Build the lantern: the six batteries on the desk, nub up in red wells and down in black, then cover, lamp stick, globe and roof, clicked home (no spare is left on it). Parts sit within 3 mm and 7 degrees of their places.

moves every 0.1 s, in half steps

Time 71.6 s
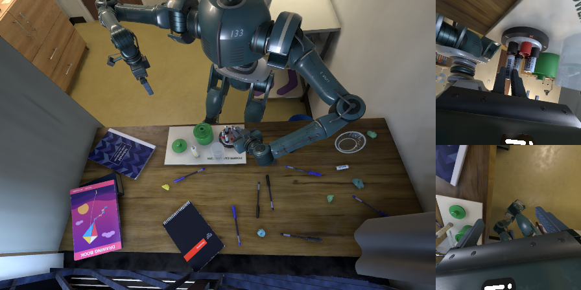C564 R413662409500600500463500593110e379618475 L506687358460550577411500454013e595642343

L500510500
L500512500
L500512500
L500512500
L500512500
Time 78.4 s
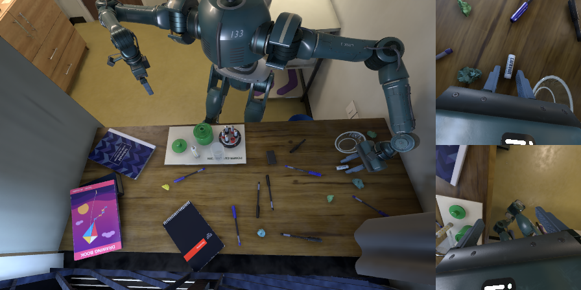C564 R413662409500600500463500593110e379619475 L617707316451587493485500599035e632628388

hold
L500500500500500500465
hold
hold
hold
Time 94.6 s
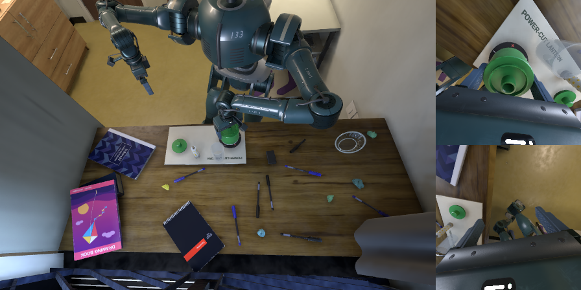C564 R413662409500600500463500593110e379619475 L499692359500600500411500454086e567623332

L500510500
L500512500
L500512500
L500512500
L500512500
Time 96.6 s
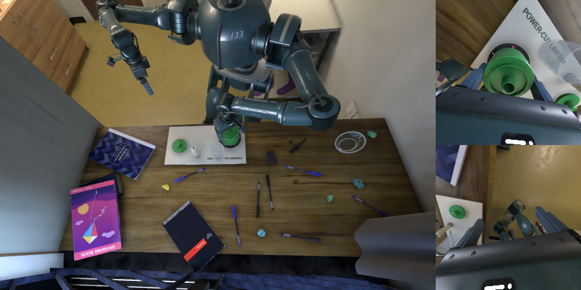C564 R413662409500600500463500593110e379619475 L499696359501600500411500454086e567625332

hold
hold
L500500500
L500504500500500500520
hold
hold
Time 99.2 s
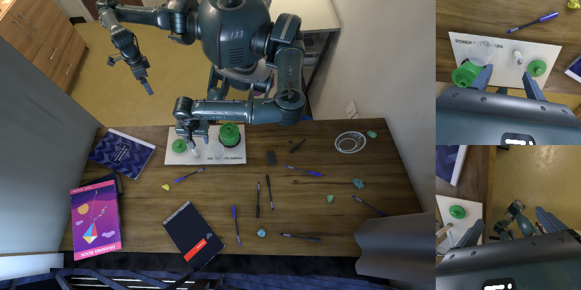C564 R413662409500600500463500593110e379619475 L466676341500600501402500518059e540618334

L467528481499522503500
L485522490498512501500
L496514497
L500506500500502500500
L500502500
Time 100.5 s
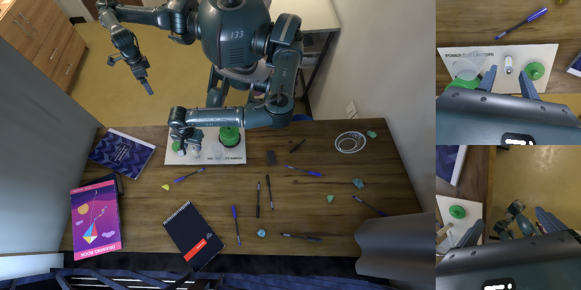C564 R413662409500600500463500593110e379619475 L461683338500600500404500530047e536622335

L498548501
L498544501
L498530501
L501516502
hold
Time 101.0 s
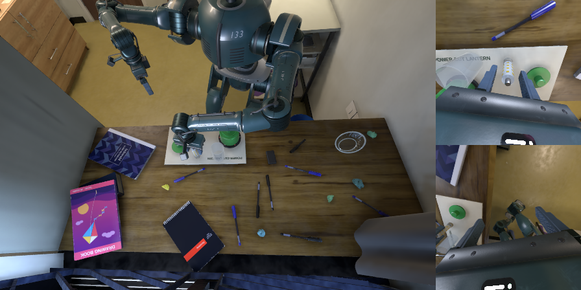C564 R413662409500600500463500593110e379619475 L461692339500600500404500530047e535627335

hold
L499500498500500500460
L499500498500500500460
L500500500500500500460
L501500502500500500465
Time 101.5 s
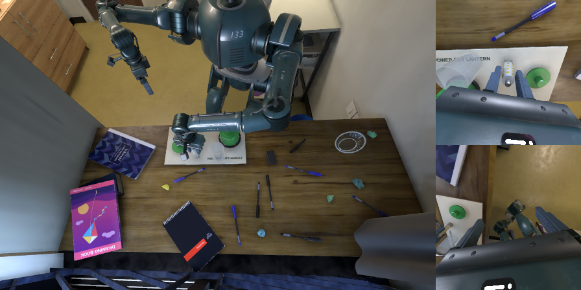C564 R413662409500600500463500593110e379619475 L461693338499600500404500530026e535627335

L500500500
hold
hold
hold
L500496500
L498490501502500499500
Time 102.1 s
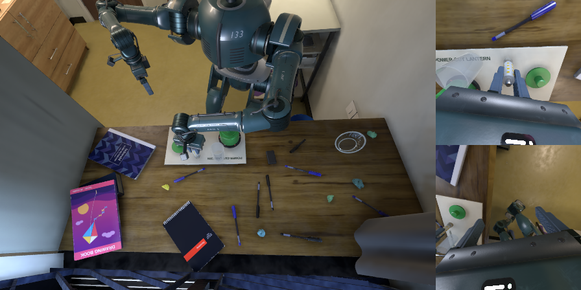C564 R413662409500600500463500593110e379619475 L461692338500600500404500530020e535627335

L498478501
L500464500
L505444502
L509428504
L523414513e524450498
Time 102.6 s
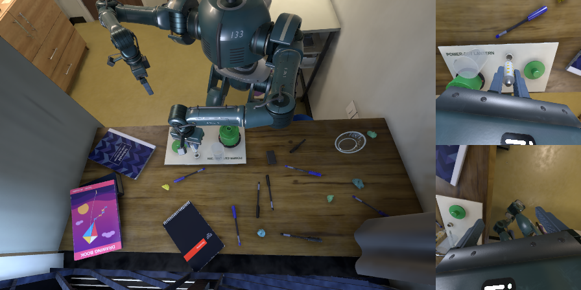C564 R413662409500600500463500593110e379619475 L462679339500600500405500530020e537622335

L540408519
L565422531
L584444541
L601470552
L608486557e592488498
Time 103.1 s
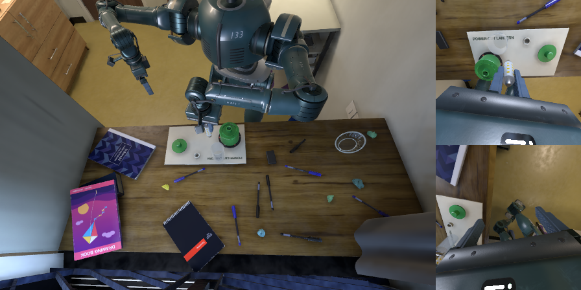C564 R413662409500600500463500593110e379619475 L482664350499600500405499530020e553612333

L604502553e588494503
L588508546
L563514532
L536512521
L516508509
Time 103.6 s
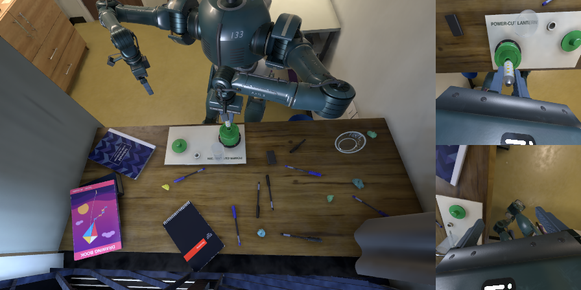C564 R413662409500600500463500593110e379619475 L499666358500600500405500530020e570612334

L505504504
hold
L500502500
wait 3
L500502500
L498506501
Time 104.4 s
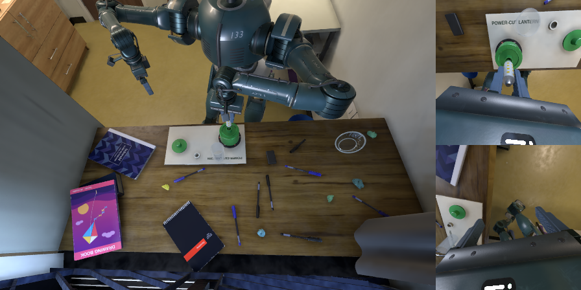C564 R413662409500600500463500593110e379619475 L499666359500600500404500530020e570613334

L498510501
L498512501
L500512500
L500512500
L500512500
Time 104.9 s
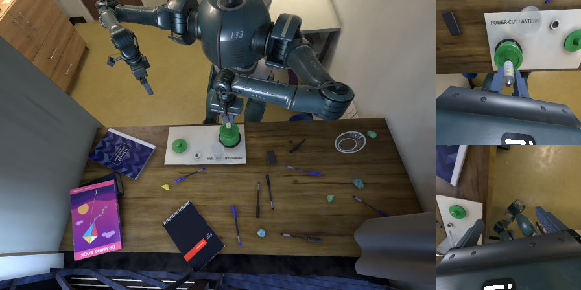C564 R413662409500600500463500593110e379619475 L499669359500600500404500530020e570614334

L500512500
L500512500
L498512501
L500512500
L500514500
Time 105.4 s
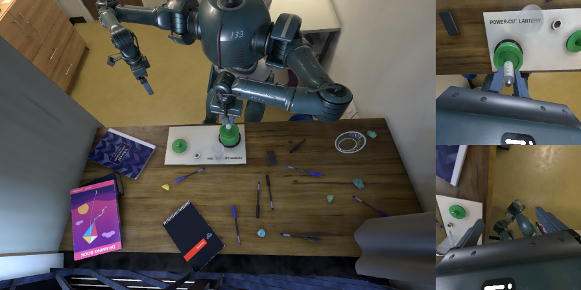C564 R413662409500600500463500593110e379619475 L499672359500600500404500530020e570616334

L500518500
L500516500
L500518500
L499522498
L499524498
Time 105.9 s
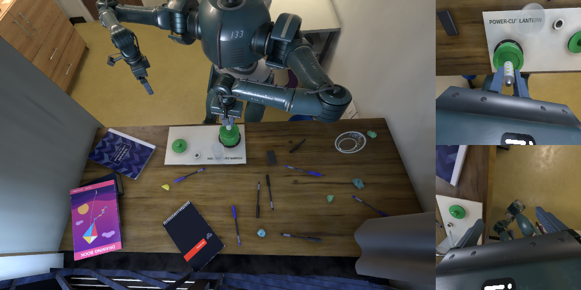C564 R413662409500600500463500593110e379619475 L499674359500600500404500530020e569617333

L500524500
L500526500
L500532500
L499502498
hold
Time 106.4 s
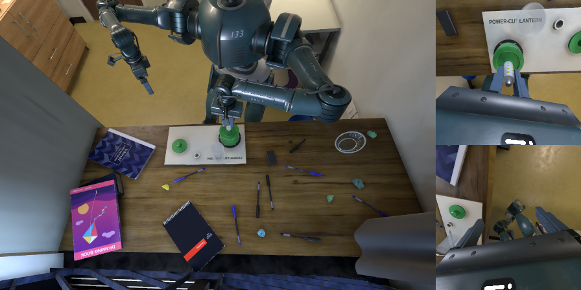C564 R413662409500600500463500593110e379619475 L499674359500600500404500530020e569617333

hold
hold
hold
hold
L500496500
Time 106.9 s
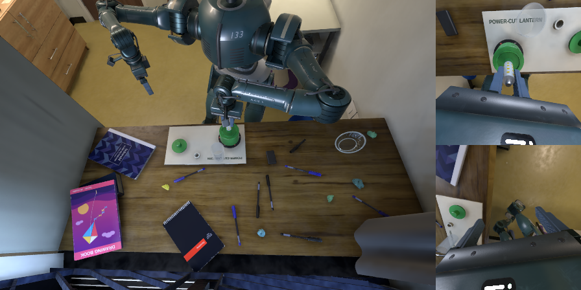C564 R413662409500600500463500593110e379619475 L499674359500600500404500530020e569617333

L500492500
hold
hold
hold
hold
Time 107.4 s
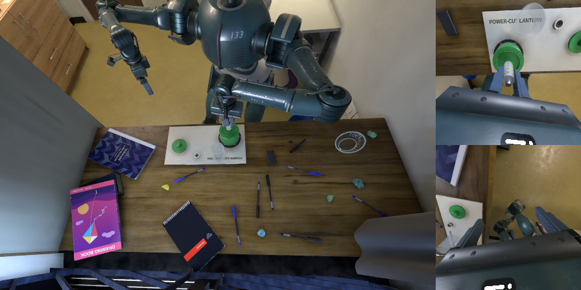C564 R413662409500600500463500593110e379619475 L499674359500600500404500530020e570617333

hold
hold
hold
hold
hold
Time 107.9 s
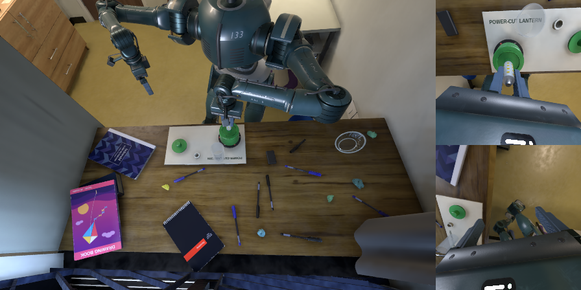C564 R413662409500600500463500593110e379619475 L499674359500600500404500530020e570617333

hold
hold
hold
L500500500
L500504500500502500520
hold
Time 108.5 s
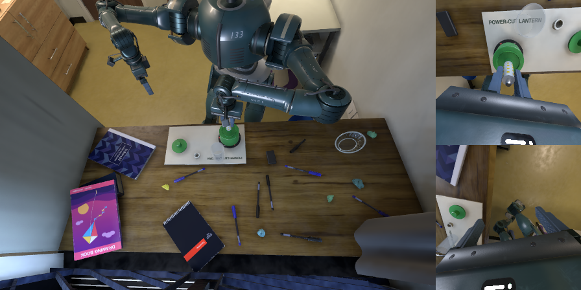C564 R413662409500600500463500593110e379619475 L499674359500600500405500530028e570617333

hold
hold
hold
L500498500
L500494500
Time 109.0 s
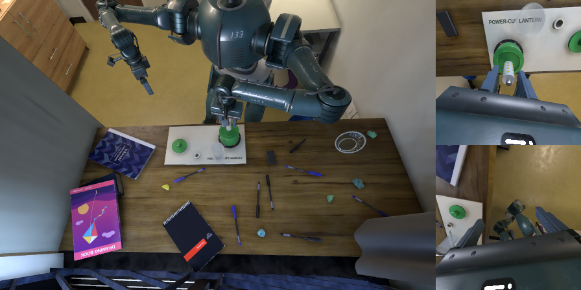C564 R413662409500600500463500593110e379619475 L499674359500600500405500530040e570617333

L500482500
L500470500
L499454498
L497448495
L490458485
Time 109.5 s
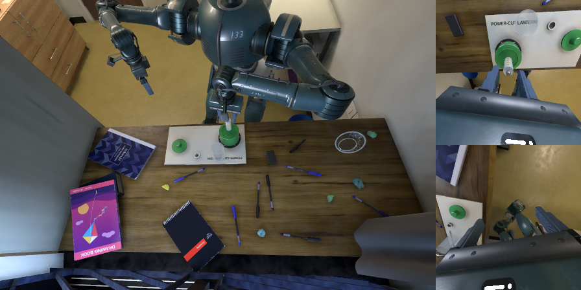C564 R413662409500600500463500593110e379619475 L498664358500600500405500530040e570613334

L483478473500500500540
L473510453500500500540
L467540438500500500539
L460560431e471526493
L460568431
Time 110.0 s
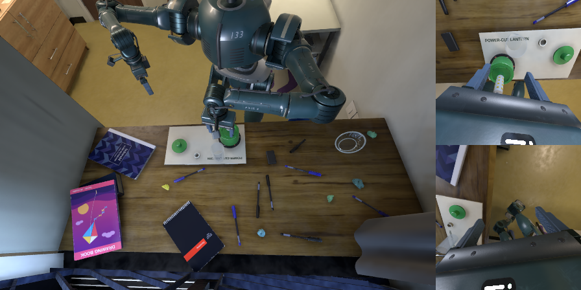C564 R413662409500600500463500593110e379619475 L490671344500600501405500530078e565616333

L467568443
L478564460
L488548477498500501500
L494532489
L498516496
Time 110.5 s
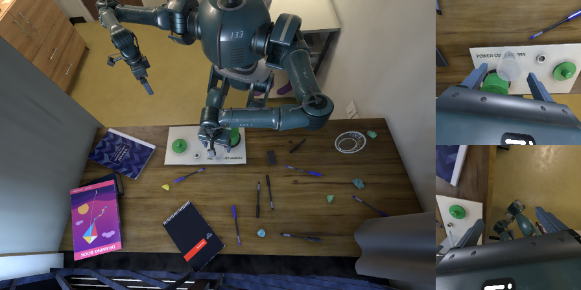C564 R413662409500600500463500593110e379619475 L486683336500600500405500530085e561623332

hold
hold
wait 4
L498504501
L498510501
L497522504
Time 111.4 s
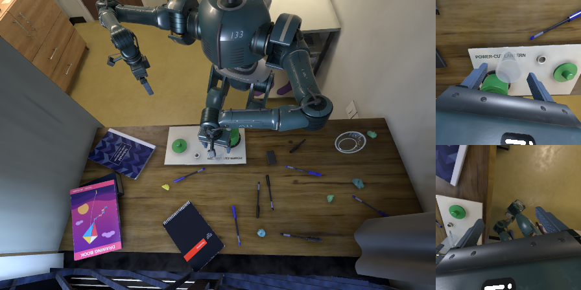C564 R413662409500600500463500593110e379619475 L486685336500600500405500530085e561624332

L497532504
L497538504
L498536501
L500524500
L500512500
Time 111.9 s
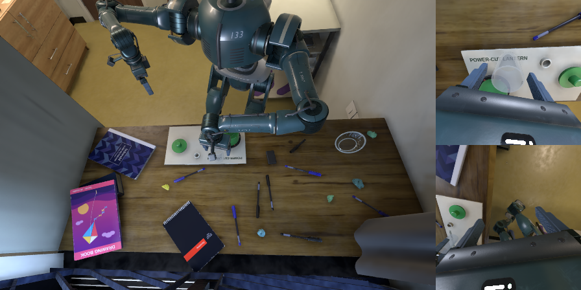C564 R413662409500600500463500593110e379619475 L486693337500600500405500530085e560628332

hold
hold
L500500500500500500469
hold
hold
hold
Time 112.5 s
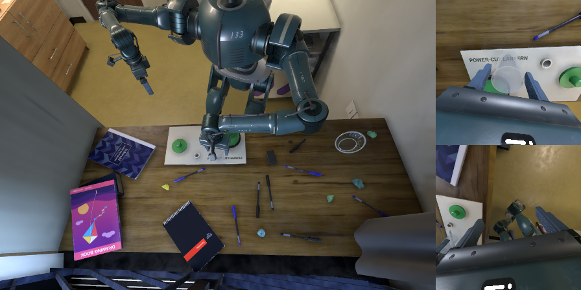C564 R413662409500600500463500593110e379619475 L486693337500600500405500530066e560628332

hold
hold
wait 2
L500496500
L500488500499500498500e497488499
L500472500e500480500
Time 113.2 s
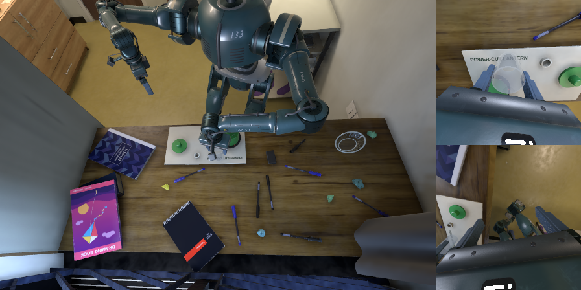C564 R413662409500600500463500593110e379619475 L486692337501600500405501530057e560627332

L500456500e503472501
L501432502
L502408504
L504388507
L507380510
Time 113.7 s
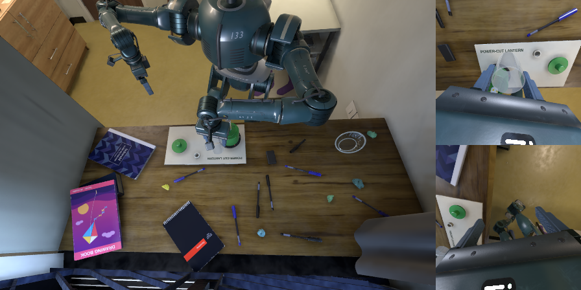C564 R413662409500600500463500593110e379620475 L486670338500600500405501530057e561618332

L510378515e507440510
L514386522e508442511
L526410543e517454511
L538438561e526468511
L545470571
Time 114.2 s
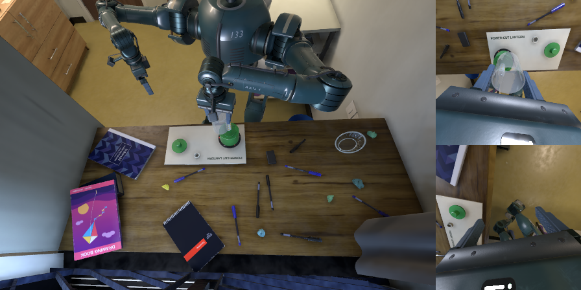C564 R413662409500600500463500593110e379619475 L493646349500600499405500531057e565605335

L544492569500498500500
L533506553
L520510532
L509510516
hold
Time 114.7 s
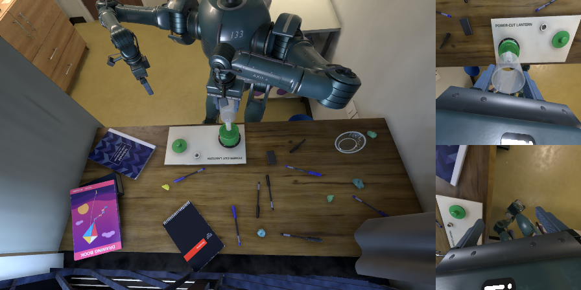C564 R413662409500600500463500593110e379619475 L499648359500600499404500530057e569604336

hold
hold
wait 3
L498504501
L498510501
L498526501
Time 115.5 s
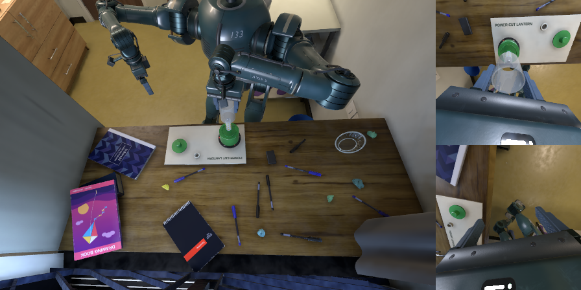C564 R413662409500600500463500593110e379619475 L499649359500600499405501530057e569605336

L498542501
L498558501
L498568501
L500572500e503528494
L500566500
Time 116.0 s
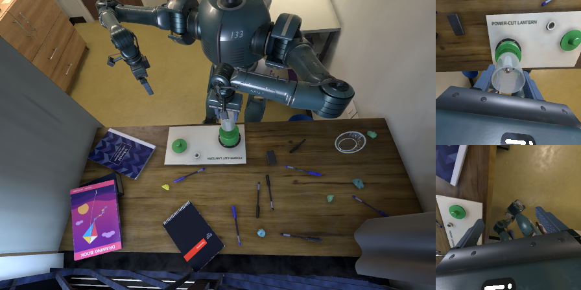C564 R413662409500600500463500593110e379619475 L498665359500600500404501530057e569612334

L500550500
L499532503
L500516500
L500506500
L500502500
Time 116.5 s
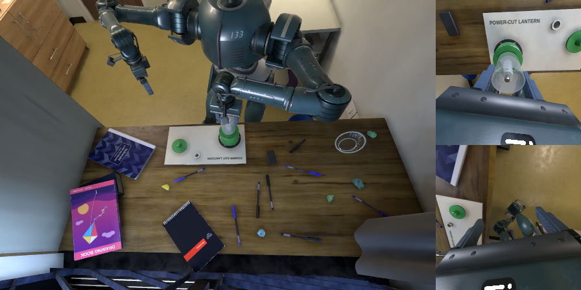C564 R413662409500600500463500593110e379619475 L498672359500600499404501530057e569615333

hold
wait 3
L500502500
L502506499
L502510499
L502512499
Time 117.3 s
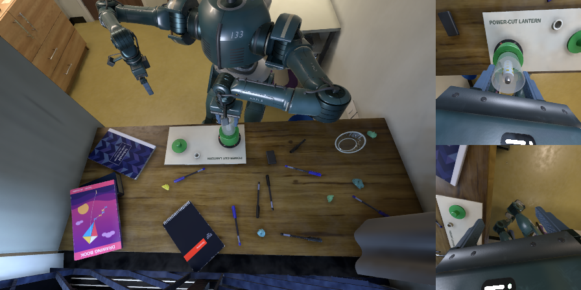C564 R413662409500600500463500593110e379619475 L499673359500600500404501530057e569616333

L500512500
L500512500
L501512502
L500512500
L500516500
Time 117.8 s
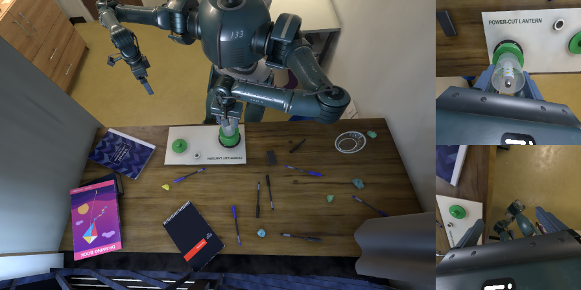C564 R413662409500600500463500593110e379619475 L499675359500600499404500530057e569617333

L500500500
hold
hold
hold
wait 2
L500500500500500500520
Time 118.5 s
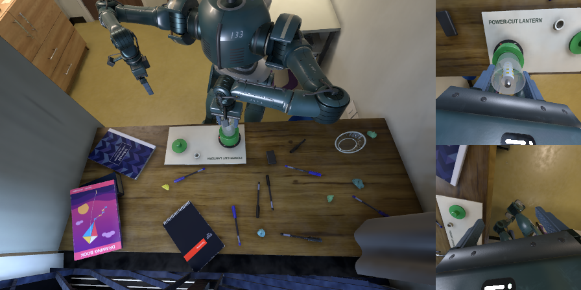C564 R413662409500600500463500593110e379619475 L499675359500600499404501530057e569617333

hold
hold
hold
hold
hold
R501500497500500500460 L500498500
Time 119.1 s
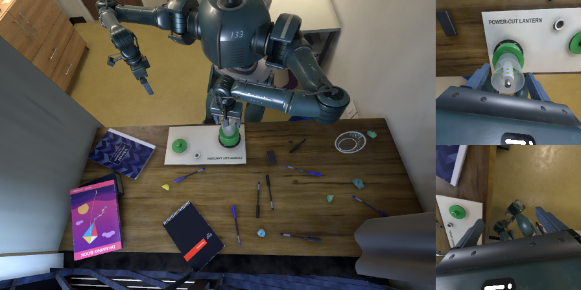C564 R413662409500600500463500593110e379619475 L499675359500600499404501530077e569617333

R502504492500500500460 L500494500
R510510481500502500460 L500486500
R521520459500506500460 L500470500500502500500
R533530435500508500460 L504454498500506500500
R541540412500510500465 L510440490500512500500
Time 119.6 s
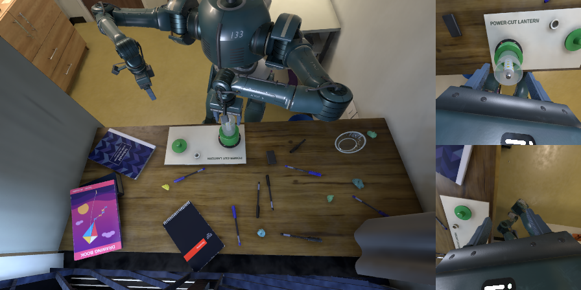C564 R418667399500600500467500594069e378618465 L499668358500600499405501532077e569615334

R547546402500512500500 L524442478500516500500
R550550395499512498500e518500377 L549458455502524499500
R550550395499512498500e527502381 L574480435502530499500
R551550393498512501500 L591496421501534502500
R552550395498514501500 L598502417500536500500
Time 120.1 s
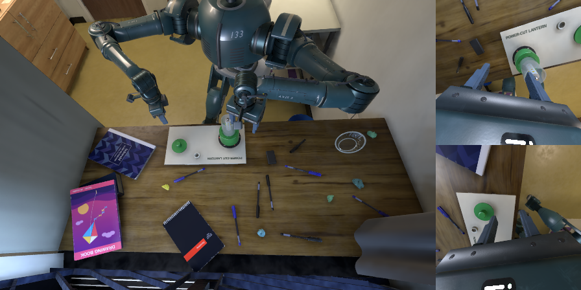C564 R431680372500600501477499597048e384618433 L516660344499600500416500554077e587615339

R549550396497514499500 L600504416500536500500
R543552404499512498500 L599504415500536500500
R534554425500510500500 L599506415500536500500
R524550448498508501500 L598506415501536497500
R512540471 L591504421499532498500
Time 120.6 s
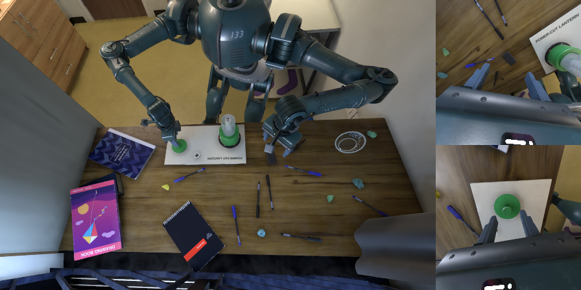C564 R440693353500600500486500599048e395625412 L542661322500600501437499578077e608622351

R504526486497502499500 L576502434499528498500
R500514496 L551502456499520498500e516496517
L526502477e506496506
L509500491498504501500e505500504
hold
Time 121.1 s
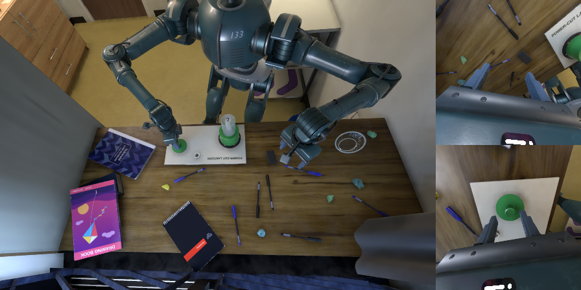C564 R440696352500600500487500599048e396627411 L551662314500600500447500585077e612623355

hold
hold
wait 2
R500502500
R499508503
R497520504
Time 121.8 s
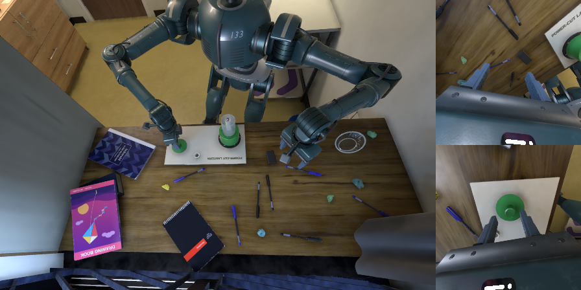C564 R440696352500600500487500599048e396627411 L551662314500600500447500585077e612623355

R497530506502500499500
R496536505
R496534502
R498524501
R500512500
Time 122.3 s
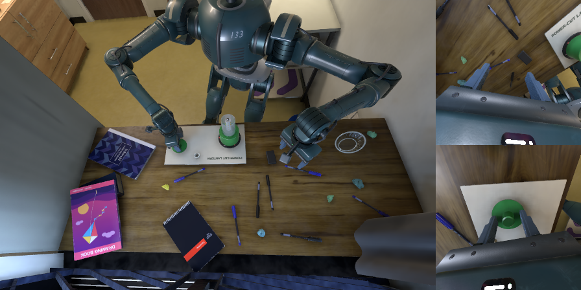C564 R440704353500600501487500599048e396631411 L551662314500600500447500585077e612623355

hold
hold
R500500500500500500460
R500500500500500500460
R500500500500500500460
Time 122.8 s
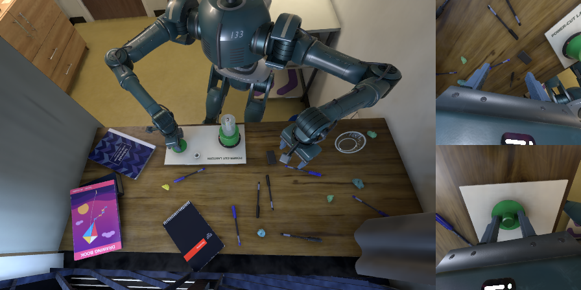C564 R440704353500600500487500599035e396632411 L551662314500600500447500585077e612623355

R500498500500500500465
hold
hold
R500500500
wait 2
R500498500
R500492500498500501500
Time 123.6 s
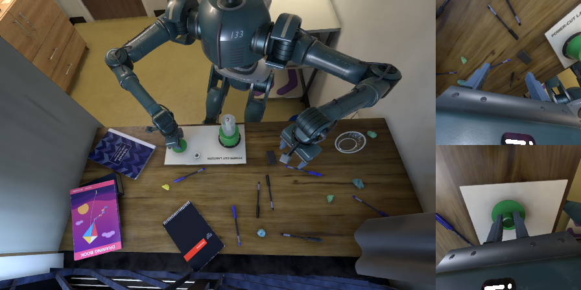C564 R440704353500600500487500599023e396632411 L551662314500600500447500585077e612623355

R500478500e498482501
R502462499
R512444501
R525434500
R547426499
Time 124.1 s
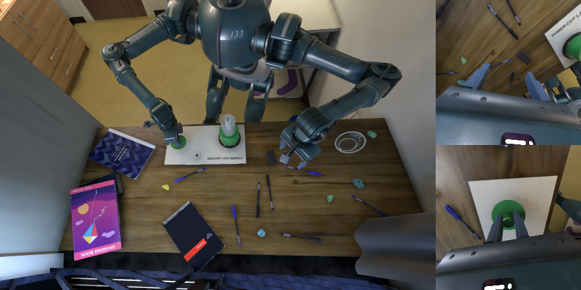C564 R442693353500600499487501599023e396625411 L551662314500600500447500585077e612622355

R567426498
R584426500
R591428501
R594428506
R593428509
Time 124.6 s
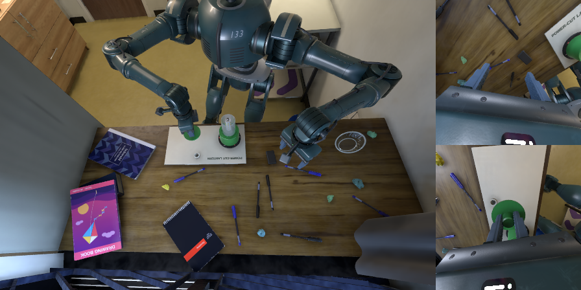C564 R463674353500600499487501599023e406616402 L551662314500600500447500585077e612622355

R593430513
R593432516e562454471
R581444515
R567456514
R546476509502502499500
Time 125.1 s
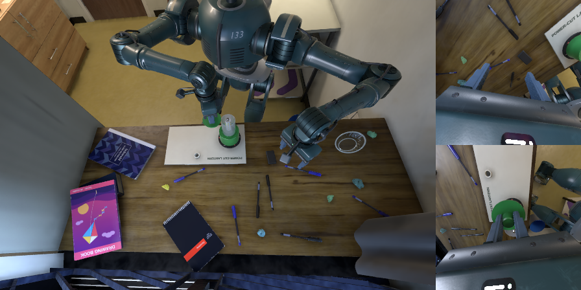C564 R484658356500600499487501599023e421606396 L551662314500600500447500585077e612623355

R526490506
R511500503
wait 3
R500500500
hold
hold
R504500500
